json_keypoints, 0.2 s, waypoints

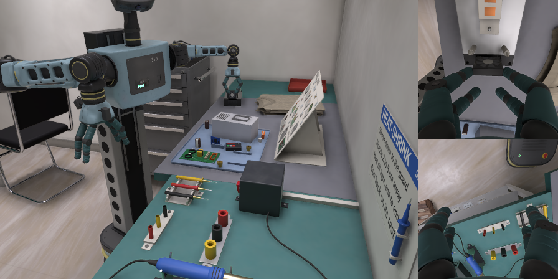R 378 -424 219, 0 0 -100, 0 100 0, 112, tips 19 -66 131, 19 66 131, -19 66 131, -19 -66 131. L 133 604 93, 6 -12 -99, 86 51 -1, 42, tips 18 28 131, 19 -30 132, -19 -20 130, -19 20 130. Base. Camera 1098 -873 602, -55 72 -42, 80 60 -2
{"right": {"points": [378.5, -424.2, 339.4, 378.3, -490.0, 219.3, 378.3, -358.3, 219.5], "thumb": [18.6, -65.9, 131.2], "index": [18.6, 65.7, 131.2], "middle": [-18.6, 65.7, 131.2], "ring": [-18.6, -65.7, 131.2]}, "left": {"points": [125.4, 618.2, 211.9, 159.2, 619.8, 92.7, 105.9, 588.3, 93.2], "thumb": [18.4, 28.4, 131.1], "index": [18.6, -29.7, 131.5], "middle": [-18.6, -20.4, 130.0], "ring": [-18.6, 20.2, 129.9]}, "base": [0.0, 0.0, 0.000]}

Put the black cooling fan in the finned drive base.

{"right": {"points": [378.8, -424.4, 339.3, 378.5, -490.1, 219.2, 378.5, -358.4, 219.4]}, "left": {"points": [126.9, 616.9, 198.7, 153.5, 615.2, 79.4, 113.5, 591.6, 79.9], "thumb": [18.4, 20.3, 129.1], "index": [15.6, -16.8, 128.5], "middle": [-18.6, -18.4, 129.0], "ring": [-18.6, 18.2, 128.9]}}
